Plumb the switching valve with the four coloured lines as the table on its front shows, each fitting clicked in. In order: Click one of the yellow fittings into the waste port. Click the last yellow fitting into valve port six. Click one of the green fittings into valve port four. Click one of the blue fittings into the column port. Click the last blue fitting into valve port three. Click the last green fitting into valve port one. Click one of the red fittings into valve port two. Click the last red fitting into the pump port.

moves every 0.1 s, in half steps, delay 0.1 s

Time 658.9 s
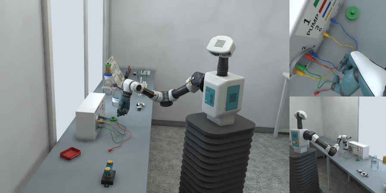C518 R466689709474559423493578562009t518530606i518564607m507544574r490540566l479539559e551672758

R539530481537462527500
R539530481538462526500
R539532481540462527500
R537530480537464527500
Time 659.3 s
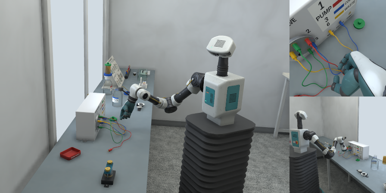C518 R475697706482574436459554574009t518530606i518564607m507544574r490540566l479539559e561686749

R534528480534466525500
R528522486527472520500
R523516489519480514500
R515510493513488509500
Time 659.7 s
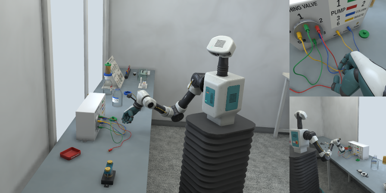C518 R481703704482583447438532572009t518530606i518564607m507544574r490540566l479539559e570694741

R508502496506494505500
hold
hold
hold
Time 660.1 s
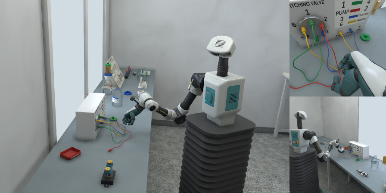C518 R483705703482585451433525570009t518530606i518564607m507544574r490540566l479539559e573696739

hold
R501498498
R500498497
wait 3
R501498498 B501502500
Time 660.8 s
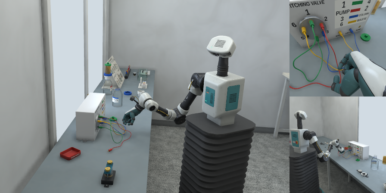C518 R482705703482585451433525570009t518530606i518564607m507544574r490540566l479539559e573696738

B506510500
B513523500
B521536500
R499496484 B526545500
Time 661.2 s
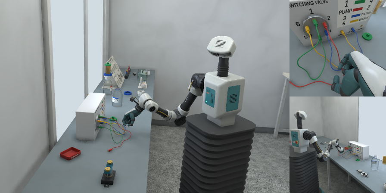C518 R482705697482585451433526570009t518530606i518564607m507544574r490540566l479539559e573696733

B529551501
B529552501
B527547500
B522539500
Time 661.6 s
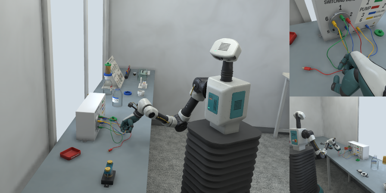C518 R480705667482586451433525570009t518530606i518564607m507544574r490540566l479539559e571696704

B516528500
B508514500
hold
hold
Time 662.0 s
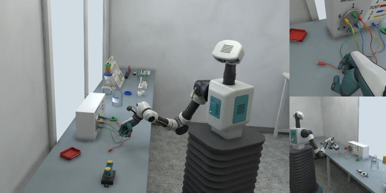C518 R479705658482586452433525570009t518530606i518564607m507544574r490540566l479539559e570696696

hold
hold
hold
hold
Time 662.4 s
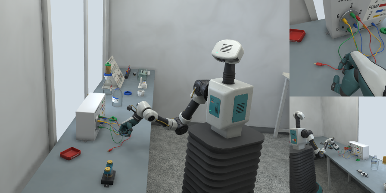C518 R479705660482585451433526570009t518530606i518564607m507544574r490540566l479539559e570696696

hold
hold
R500498500t500498500i500501500
R496498499504498501500t500496500i500503500
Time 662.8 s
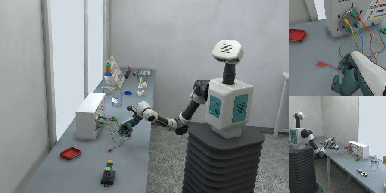C518 R479705660482585451433526570009t518530606i518564607m507544574r490540566l479539559e570696695

R487498498510494503500
R473500500521488505500
R460502500528484506500
R454504501532482506500
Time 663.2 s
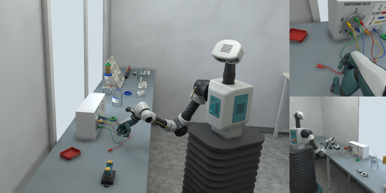C518 R475705660482589459429517568014t518526606i518567607m507544574r490540566l479539559e569697691

R456504503532482506500
R466504502525486506500
R479500502516490505500
R490498500
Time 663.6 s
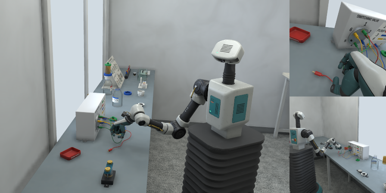C518 R467707661483595475420502561014t518526606i518567607m507544574r490540566l479539559e564697681

R497496500503498502500
R501496498502500501500
R504498498
hold
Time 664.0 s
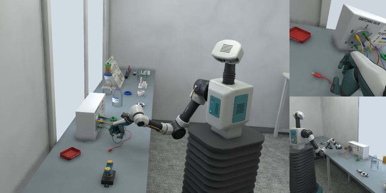C518 R466707662483596477420500560014t518526606i518567607m507544574r490540566l479539559e563697681

R501502496
R495510486
R487524473500498500500
R481538459500496500500
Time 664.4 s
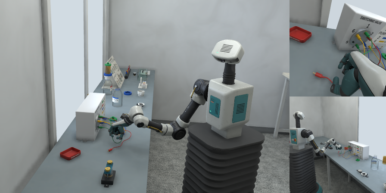C518 R465709660483596477420500560014t518526606i518567607m507544574r490540566l479539559e564697679

R477548453
R477552453500498500500
R483548465500498500500
R491536481
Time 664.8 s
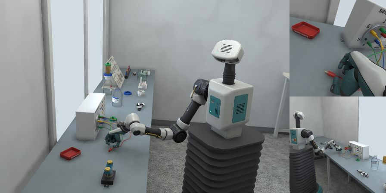C518 R461719651484596476419501558014t518526606i518567607m507544574r490540566l479539559e563698670

R499524492
R502514497
R503506500
hold
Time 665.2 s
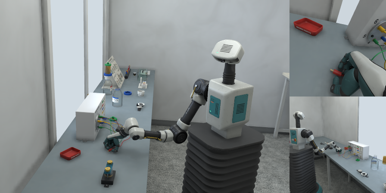C518 R460724650484596476418500558014t518526606i518567607m507544574r490540566l479539559e564698667

hold
Rt499500500
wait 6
Rt500505500i500495500
hold
Ri500495500
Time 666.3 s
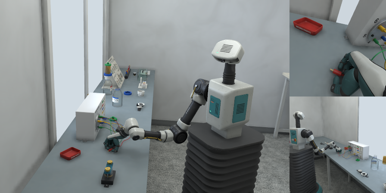C518 R460725650484596476418500558009t517530606i518563608m507544574r490540566l479539559e564698667

R503498500t500502500i500495500
Ri500495500
Rt500502500i501495500
Rt500503500i501495500
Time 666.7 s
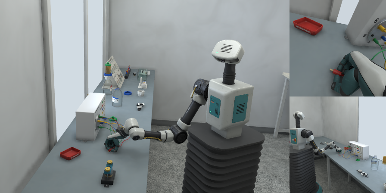C518 R460725650484596476418500558004t518532606i518558608m507544574r490540566l479539559e564698668

Rt500499500i500499500
Rt501511494i502490493m500500499r500500499l500500499
Rt503522486i505481485m500500497r500500497l500500497
Rt504529480i506476479l501500497
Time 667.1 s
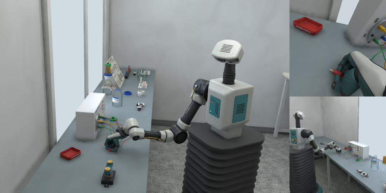C518 R460725650484596476418500558001t518534605i519556607m507544573r490540565l478539559e564698668

Rt503524485i505478484m500500497r500500497
Rt503521488i505480487m500500497r500500497l501501498
Rt502516491i503483490m500500497l501501498
R501498498t502512494i503486493m500500497r500500497l500500498
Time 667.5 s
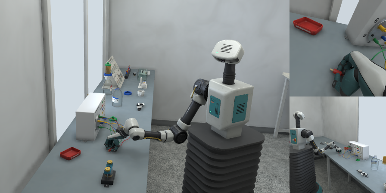C518 R460725650484596476418500558000t518536605i519556607m507544569r490540561l479540555e564698668

Ri503486492m500500497l500500498
Rm500500497r500501497l500500498
Rt502516491i504484490m500500497l500501498
Rt502519488i504481487m500500497l500501498
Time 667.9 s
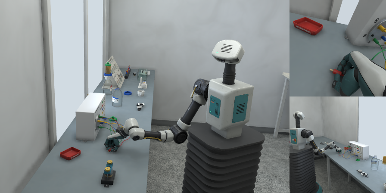C518 R460725650483596476418500558000t518535606i519556607m507544565r490541558l479540553e564698667

Rt503522486i505479485m500501498r499501499
Rt504524484i506477482l500501499
Rt504527481i506475479r500501499
Rt505528480i507474478r500501499
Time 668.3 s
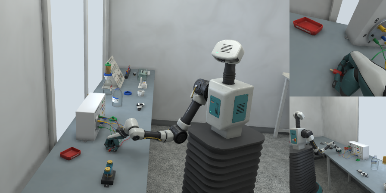C518 R460725650483596476418500558000t518536605i519556607m507545563r490542557l478542551e564698667

R503496500r500501499
R503490500
R503484500t504525482i506475480
R508472506499504502500t503522485i505478483m500501499r500501499l500501499
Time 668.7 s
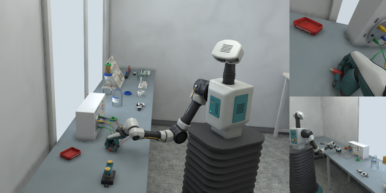C518 R460724650484596476418500558000t518536605i519556607m507545563r490543556l478542551e564698668

R518462516498508499500t502518489i504481487m500501498r500501498l500501498
R531452532495514496500t502514492i503485490m500501498
R543450546495522494500t502512494i503486492
R557452561493528492500m500500501r499500501l500499501
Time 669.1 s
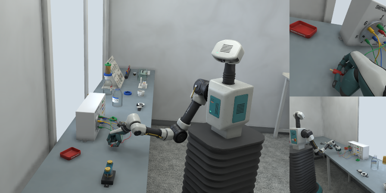C518 R464717654483595475423503563001t518535605i519556607m507546561r490543554l478543549e564698670

R564454569491532491500t502516491i503484489m500499501
R562458568491532491500t502519488i504481487m500499501r500500501
R554464559493528492500t503522486i505479484l501500501
R541472542495522494500t504524484i505477482m500500501
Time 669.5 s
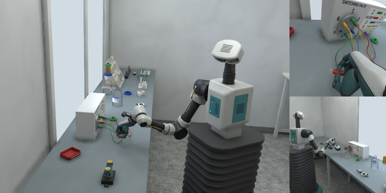C518 R476708669482595474440511579000t517535605i519556607m507545562r490543555l478542550e567698686

R527480527496514495500t505527481i506475479
R515488513
R506494505501502498500t504523485i505478483m500500499r500501499l500500499
Rt503519489i504481487m500501498r500501498l500501498
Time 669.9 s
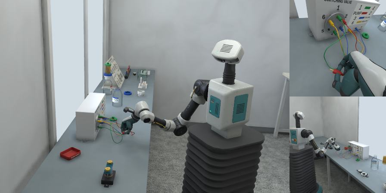C518 R480706673483595473445513583000t518536605i519556607m507545562r490543555l478542550e567696692

Rt502515492i503485490l500501499
Rt502512494i503487492r499500500
Rt502513493m500499501l500499501 B501497497
B503487487
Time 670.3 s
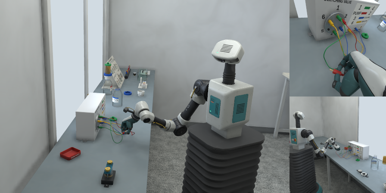C518 R480706673483595474445513583001t518535606i519556607m507546561r490544554l478543549e567696691

R500498500 B506473473
B509460460
B511451452
B512447448
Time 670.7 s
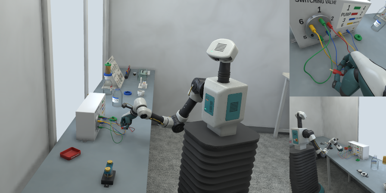C518 R476706695480595476453513587001t518535606i519556607m507545562r489544555l477542550e565696704

B511449449
Rm500500501r500499501l501500501 B510455454
B508464463
B505477476
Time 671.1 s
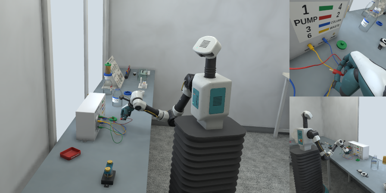C518 R473707733478595478466514593001t518535606i519556607m507545562r489543555l478542550e563696728

hold
hold
hold
hold
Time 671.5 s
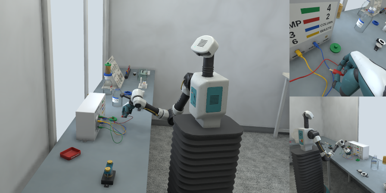C518 R474706739477595479468513594001t518535606i519556607m507545563r489543556l478542551e563697734

hold
hold
hold
hold
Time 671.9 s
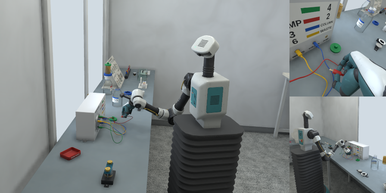C518 R474706740477595479468513594001t518535606i519556607m507545563r489543556l478542551e564696735

hold
hold
hold
R497498510500504500500
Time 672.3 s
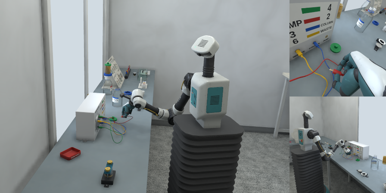C518 R474706740477595479468513594001t518535606i519556607m507545563r489543556l478542551e564696735

R495498524500510497500
R490498545498520496500
R485498561498528496500
R481500577498536496500
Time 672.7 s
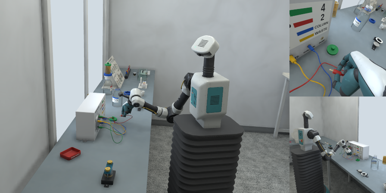C518 R472707746477595480477515596001t518535606i519556607m507545563r489543556l478542551e562694739

R479500586496538495500
R473508577498534496500
R468518561498526499500
R465530534498516499500t502515492i503485490
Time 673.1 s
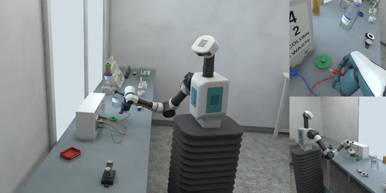C518 R467708762475596484501517599001t518535606i519556607m507545563r489543556l478542551e555687747

R466534520t503518490i504483488
R472528507t503521487i504480485
R482520501502500501500
Rt503517490i504483488m500500499r500501499
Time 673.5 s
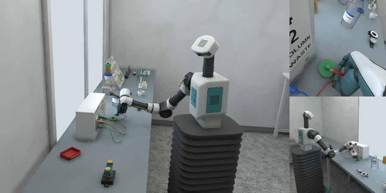C518 R460715766475596484506518598000t518535605i519556607m507545563r489543556l478542551e550687743

R500500497t502513494i502487492
R501496498
Rt502513493
Rm500500501
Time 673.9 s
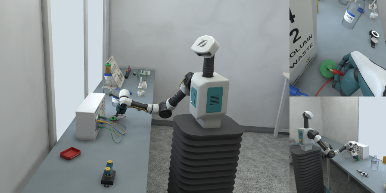C518 R460716766475596485506517598001t518535606i519556608m507545562r490544555l478542551e549687742

hold
R498496499500502500500
R492496497500504500500
R482496497500506500500
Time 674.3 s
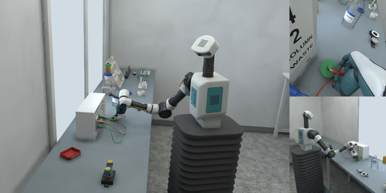C518 R459716766475596485507517598001t518535606i519556608m507545563r490544555l478542551e548687741

R471496499501508498500
R464496498501508498500
R461496499501508498500
R468494499500508500500
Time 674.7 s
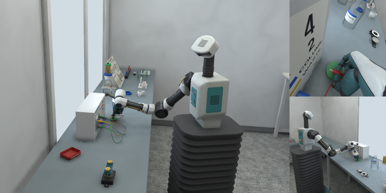C518 R453716766475596486512517598001t518535606i519556608m507545563r490544555l478542551e542685737

R478494499
R488494499502504501500
hold
hold
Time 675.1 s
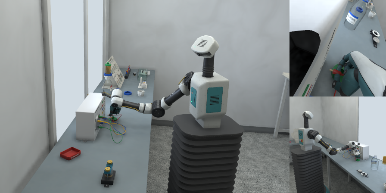C518 R448716766475596487516517597001t518535606i519556608m507545563r490544555l478542551e536682733

hold
R493498500
R484498501500498503500
R478496499
R480496500500498503500
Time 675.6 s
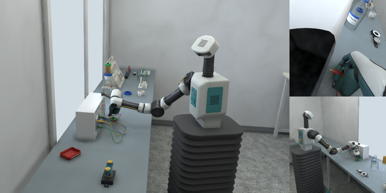C518 R446716766474596488515517597001t518535606i519556608m507545563r490544555l478542551e533681731

R483496500
R490496500
R493494500
R494494498
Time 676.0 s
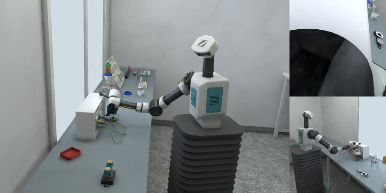C518 R443716766473596487514517598001t518535606i519556608m507545563r490544555l478542551e531679730

R494494498499502502500
R494496498t503513493
R494496498500502500500t504516491i503484489
Rt504519489i504482487
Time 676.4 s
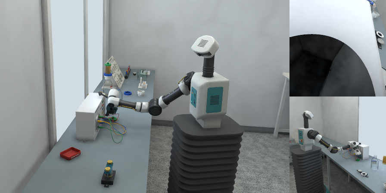C518 R442716766473595487515517597001t518535606i519556608m507545563r490544555l478542551e530678730

Rt505522486i505479484
Rt505525484i506478482
Rt505527481i506476479
Rt506528480i507475478
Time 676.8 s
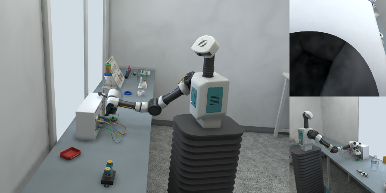C518 R441716766473596488515517597000t517535605i519555607m507545563r490544555l478542551e529677729

hold
hold
R496494499500502500500
R491494499500504500500
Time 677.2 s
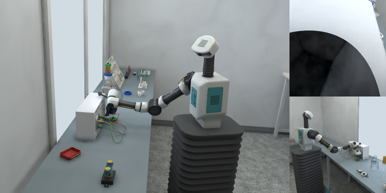C518 R441716766473596488515517597000t518536605i519556607m507545563r490544555l478542551e529677729

R488494499499506502500
R488494499
R488494499500504500500
R488494499500504500500
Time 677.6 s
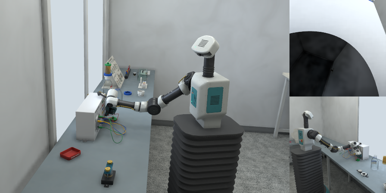C518 R440716766473595488518518597000t517536605i519556607m507545563r490544555l478542551e527676728

hold
hold
hold
R498494499
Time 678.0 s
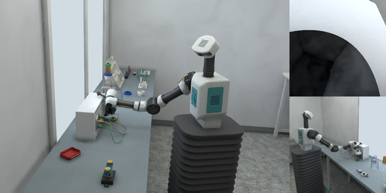C518 R440716766473596488520518596000t516536605i519556607m507545563r490544555l478542551e526675727

R504496498
R508496499
R510496497
hold
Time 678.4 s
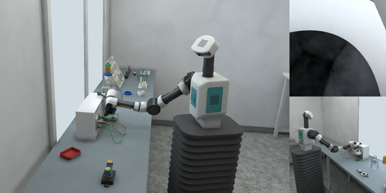C518 R440716766472595488519518596000t518536605i519556607m507545563r490544555l478542551e527676728

hold
R507496498t504522486i505479485
Rt501508496i501492496
Rt500499500i500501500
Rt500497500i500502499
